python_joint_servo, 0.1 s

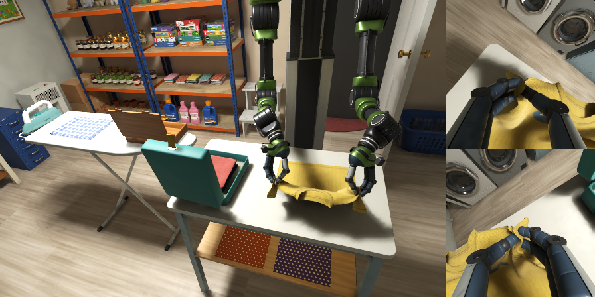R joints -4 12 97 31 -56 112, 688 -151 154, 53 -7 -84, -50 -83 -24, 0, tips 0 -11 144, 12 4 145, -12 3 146. L joints -1 20 86 45 -62 96, 725 129 153, 54 -7 -84, 29 -92 26, 0, tips 0 5 144, 12 -8 146, -12 -7 145. Torso joints 665. Base. Camera 1428 -114 846, -78 -23 -58, -20 97 -12
right.servo_j([-0.062, 0.212, 1.696, 0.546, -0.982, 1.959])
right.gripper.move(0.000)
right.move_thumb(0.000, -0.011, 0.144)
right.move_index(0.012, 0.004, 0.145)
right.move_middle(-0.012, 0.003, 0.146)
left.servo_j([-0.022, 0.343, 1.503, 0.793, -1.091, 1.678])
left.gripper.move(0.000)
left.move_thumb(0.000, 0.005, 0.144)
left.move_index(0.012, -0.008, 0.146)
left.move_middle(-0.012, -0.007, 0.145)
torso.move(0.665)
base.move(0.000, 0.000, 0.000)

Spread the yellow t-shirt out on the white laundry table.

right.servo_j([-0.064, 0.198, 1.715, 0.550, -0.957, 1.940])
right.move_thumb(0.000, 0.018, 0.127)
right.move_index(0.012, -0.017, 0.133)
right.move_middle(-0.012, -0.018, 0.133)
left.servo_j([-0.020, 0.330, 1.522, 0.811, -1.074, 1.658])
left.move_thumb(0.000, -0.024, 0.125)
left.move_index(0.012, 0.014, 0.134)
left.move_middle(-0.012, 0.014, 0.134)
